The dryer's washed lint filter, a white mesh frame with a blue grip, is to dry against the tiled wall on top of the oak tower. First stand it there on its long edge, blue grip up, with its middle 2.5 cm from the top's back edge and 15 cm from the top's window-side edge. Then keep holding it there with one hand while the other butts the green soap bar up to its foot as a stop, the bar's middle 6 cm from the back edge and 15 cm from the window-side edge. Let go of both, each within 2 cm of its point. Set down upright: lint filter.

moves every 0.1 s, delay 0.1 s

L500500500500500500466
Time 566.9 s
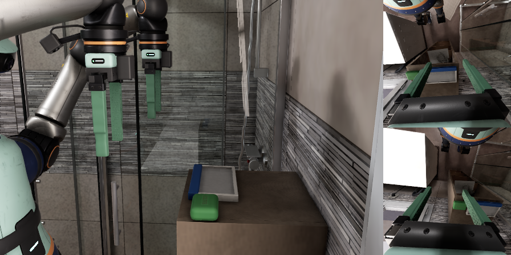C513 R467542393500600501507499600080e422504341 L478543462500600500507500600080e429507508

L502502498500497500500
L504505495500492500500e508504500
L508509491499484501500
L513514487499476502500e515505494
L516517483499471502500e516504490
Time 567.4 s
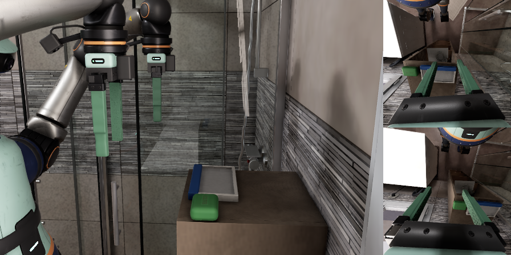C513 R467542393500600501507499600080e422504341 L482546459498600499484501599046e433508507

L517518480498469501500e513501487
L517519480498468501500e514503487
L517519480498467501500e515505488
L517519481498467502500
L517519480498467502500e514505487
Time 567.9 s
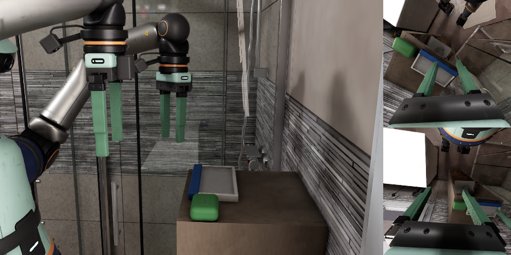C513 R467542393500600501507499600080e422504341 L491557448497600495431502572046e441510499

L517519481498467501500e514506488
L517519481499467501500e513506487
L516521482499469501500e515509489
L515522483498473501500
L511520487498479501500
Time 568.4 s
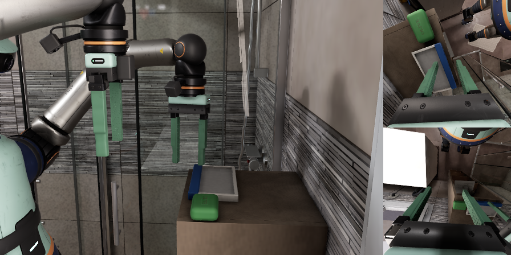C513 R467542393500600501507499600080e422504341 L499568437498600491403500523046e449514493

L507515492499486501500
L503509496500492500500
hold
hold
L500500500
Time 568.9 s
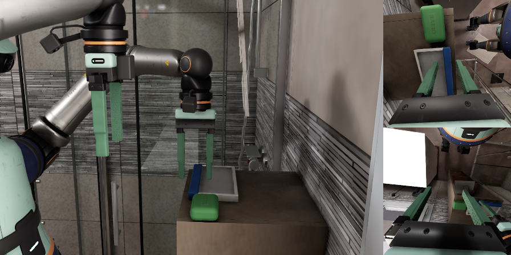C513 R467542393500600501507499600080e422504341 L501572435499600490400500508046e450515491

L500502500
L500505500
L499509500
L499512500
L500510501e505506507
L500507500e506507507
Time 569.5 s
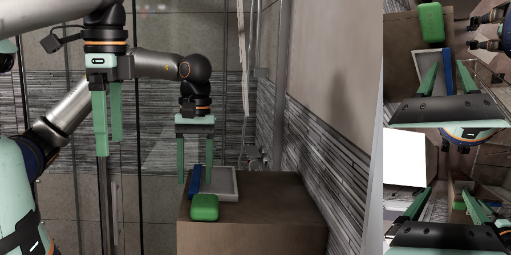C513 R467542393500600501507499600080e422504341 L501576435499600490400500509046e451516493

L500504500e503504504
hold
hold
hold
R500500500500500500460 L500499500499500500467
hold
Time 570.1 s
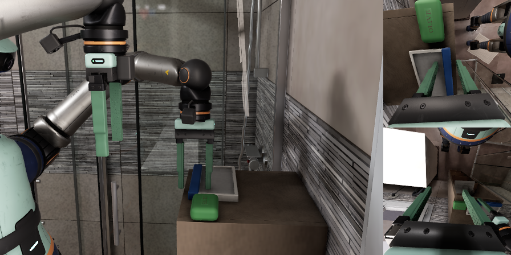C513 R467542393500600501507499600080e422503341 L501578435499599490400500509046e452518494

L500500500500500500500
hold
hold
hold
L500499500
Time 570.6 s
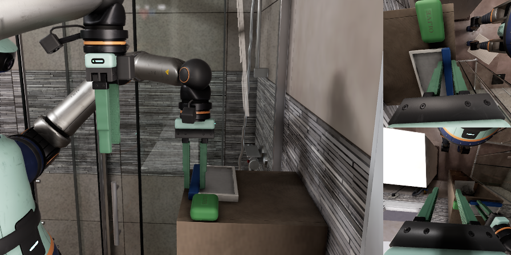C513 R467542393500600501507499600040e422503341 L501578435499599489400500509021e452518494

L500495500
L500489500500502499500
L503483501501507497500
L506480502501512494500
L510481503502518491500
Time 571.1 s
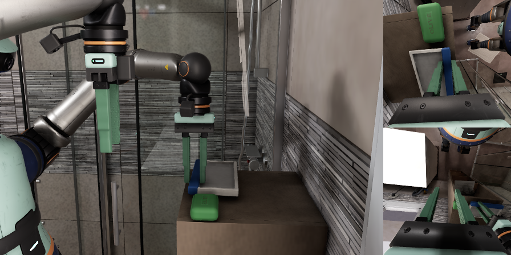C513 R467542393500600501507499600040e422503341 L502572436501599490401503515021e451516493

L513483504503522488500
L514486504503524487500
L515486504503526487500e495498506
L515486504505526487500e495497504
L515486504507525487500e496498504
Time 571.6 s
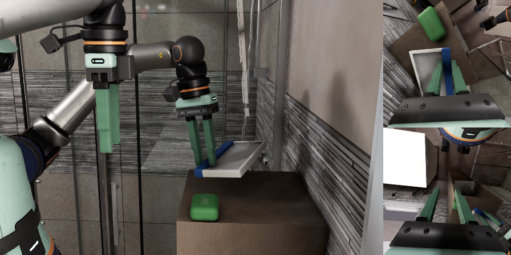C513 R467542393500600501507499600040e422504341 L509564437519598490420521556021e449515496

L515485504509526486500e496498504
L515485504510525486500
L514485504510524486500
L514486504511523486500
L514487505513522487500
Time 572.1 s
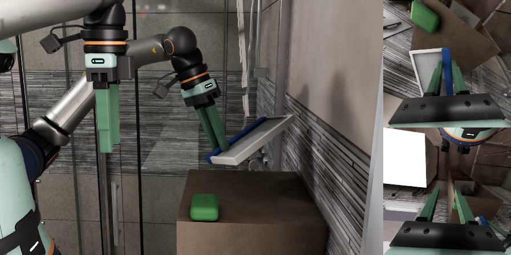C513 R467542393500600501507499600040e422504341 L518555440542590493465524591021e447515499

L514487504514522487500
L515487504515521486500
L515488504516521485500e494497505
L515489505517520485500e494497505
L515490505518518486500e495498505
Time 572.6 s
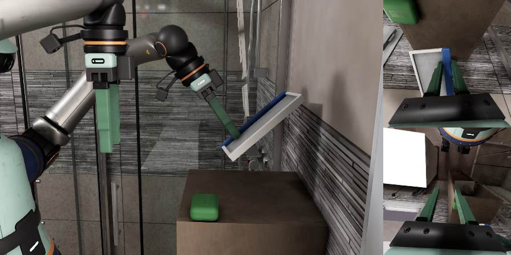C513 R467542393500600501507499600040e422504341 L526549442563578496508499600021e445514501

L514492504518517486500e496499504
R501501500 L514493504520516486500e496499504
R502504500501497497500 L514493504520515486500e497499504
R505509500502494492500 L515494504520515486500e497499504
R509517500504490486500 L515497504522514485500
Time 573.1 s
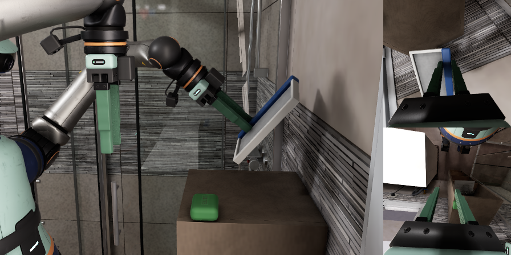C513 R468544393506600502502498600040e421504339 L534545444581559499531459586021e443513503

R512523500505486483500e500515467 L514499504523511485500
R514526500505484480500e507524460 L514500504523510485500
R516527500506483478500e504527459 L515500503523510485500
R516527501506482478500e496525462 L515501504523509486500
R515527501506482478500 L514503504524507486500
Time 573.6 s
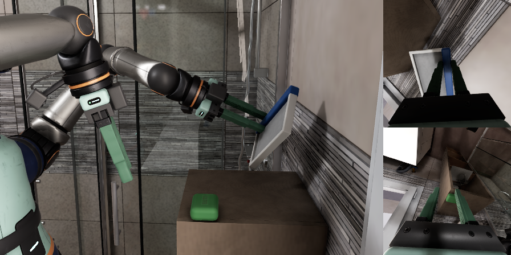C513 R475556393536592516475493597040e421515319 L541545446593536501529423556021e443513503

R516527502506484480500 L515504504525505485500
R518526504505486482500 L516506504525504485500
R521523510503489487500 L515507504524503486500
R524520515502493491500 L515508504522503487500
R526518517502496494500e518501509 L516513502516502490490
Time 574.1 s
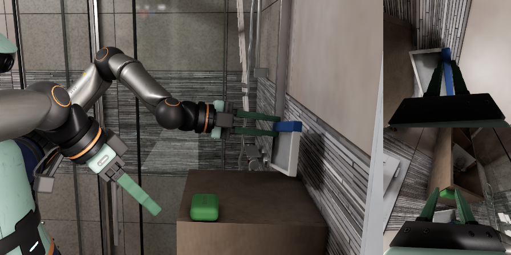C513 R485570396557575535449498586040e424526310 L549548448600509503508401513021e449516498

R525516516501497496500e518499513 L516516501510502493500
R520511512501498498500e515500511 L513514500
R513508509501499498500 L509510500501500499500e510512501
R506503505 L504505500e507508503
L501502500
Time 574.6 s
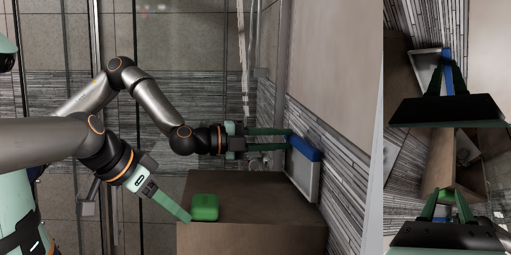C513 R496577403559571539446500584040e431526315 L556555448600500501500400500021e455522496

hold
hold
L500501500500501500500
R500500500 L500503500500502500500
L499506500500504501500e500505509
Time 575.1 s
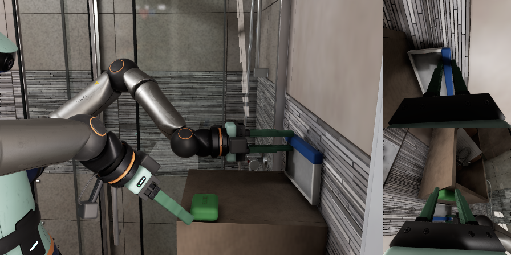C513 R496576403560570539446500584040e431526315 L556556448600500500500400500021e455522497

R501500500 L499507500500505501500e501507512
R503500502 L499506500500504501500e501505509
R506500504 L500504500e500502504
R510501505500500501500 L500502500500501500500e499501501
R515501508
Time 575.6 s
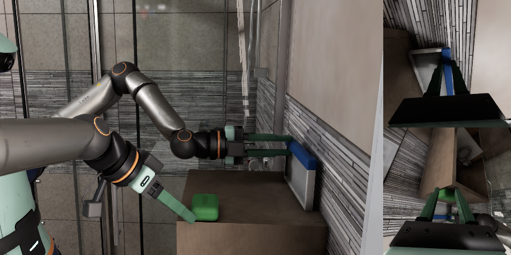C513 R498577404559571539446500584040e433526317 L556559448600501494501400500021e455524501

R519501511
R521501513
R523500514
R524500514
R524500514
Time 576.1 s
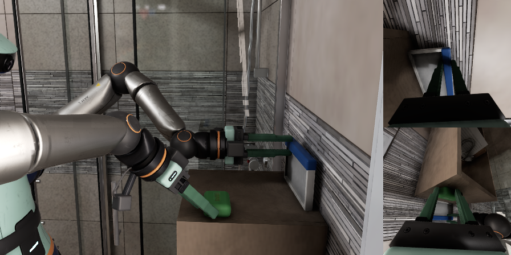C513 R510577411559571539446499584040e441526325 L556559448600501494501400500021e455524501

R525500515
R524500515e514500520
R524500515
R524500514500500500500
R524501514
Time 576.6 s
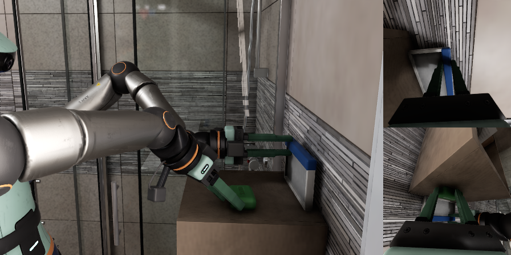C513 R523577418559571538446499584040e449528336 L555559448600501494501400500021e455524501

R524500514
R525500515
R524500515
R524500514
R522499513
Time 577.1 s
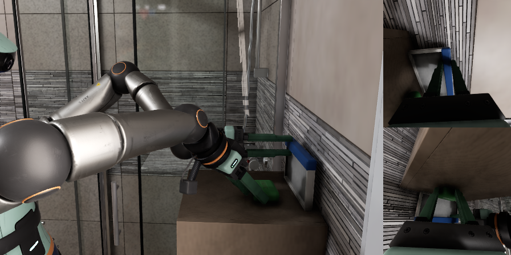C513 R536577426559571538446499584040e456533347 L555559448600501494501400500021e455524501

R519500510
R515500507
R511500505
R507501503
R504500501
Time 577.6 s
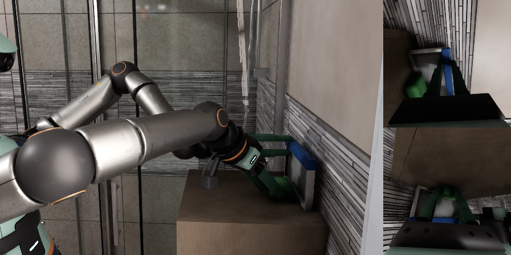C513 R543577430559571538446499584040e459536354 L555559448600501494501400500021e455524501

hold
R501500500
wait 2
R497500498 L501501500500500501521
R493499495 L500501500
R485497489 L497500500500500500500
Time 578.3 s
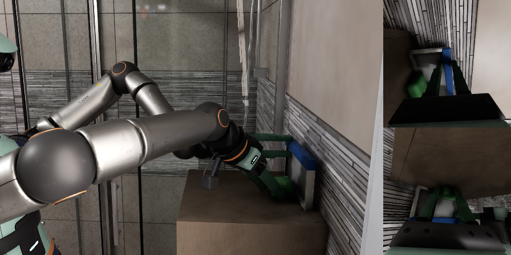C513 R542577429559571538446500584040e459536352 L556559448600502494502400500033e455524501

R477494485 L492498500
R471490481e483482473 L484496501e495500511
R469487480 L478494501e493502517
R474488483 L473492502
R482493488 L473490501
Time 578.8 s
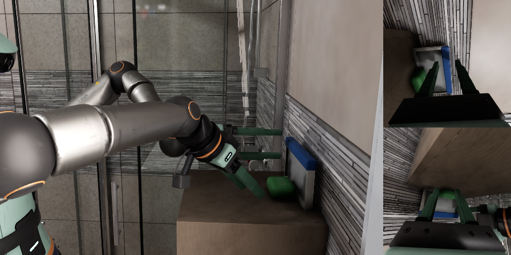C513 R527571419559571538446500584040e450528339 L545556449600501494501400500042e452523506

R491497494 L478490500
L485493501
L493497501
hold
hold
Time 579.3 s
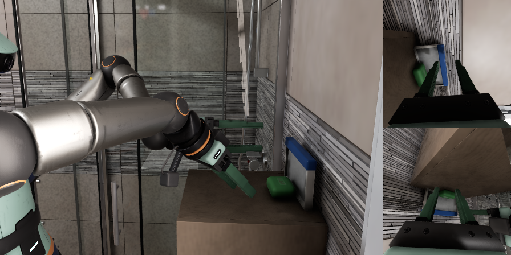C513 R525571418559571538446499584040e449527337 L539554449600502494502400500042e448520509

hold
R500500500
hold
hold
hold
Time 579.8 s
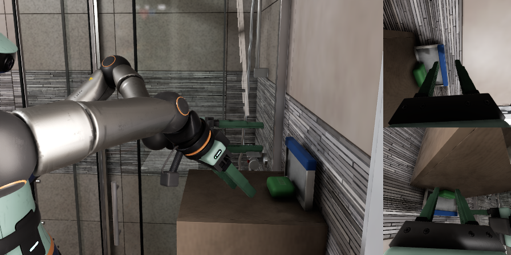C513 R525571418559571538446499584040e449527337 L539554449600501494501400500042e448520509

hold
hold
hold
hold
hold
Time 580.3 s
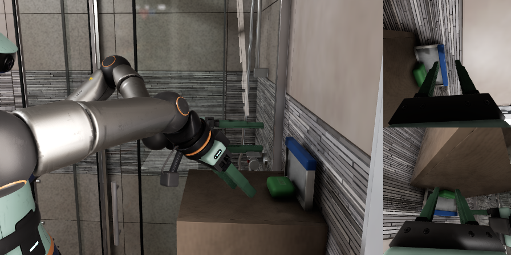C513 R525571418559571538446499584040e449527337 L539554449600501494501400500042e448520509

done
